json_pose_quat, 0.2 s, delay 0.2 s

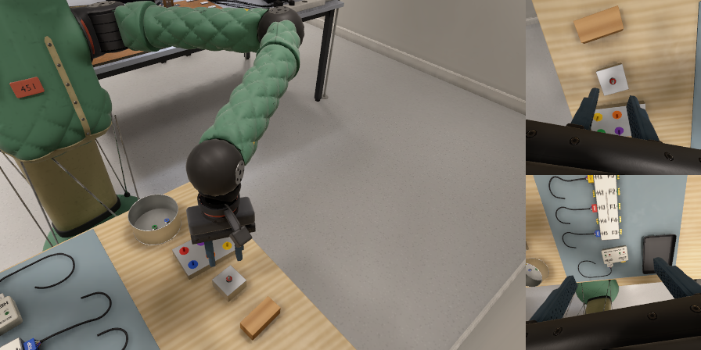R 684 -362 1106, 0 0 -100, 0 -100 0, 110. L 846 24 893, 8 -5 -100, -50 -87 0, 41. Camera 1161 -207 1461, -51 53 -68, 71 70 2
{"right": {"position": [0.684, -0.362, 1.106], "rotation": [0.000, -1.000, 0.001, 0.001], "gripper": 0.110}, "left": {"position": [0.846, 0.024, 0.893], "rotation": [0.012, 0.965, -0.259, 0.047], "gripper": 0.041}}

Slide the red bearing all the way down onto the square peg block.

{"right": {"position": [0.684, -0.362, 1.107]}, "left": {"position": [0.828, 0.024, 0.957], "rotation": [0.012, 0.965, -0.259, 0.046]}}
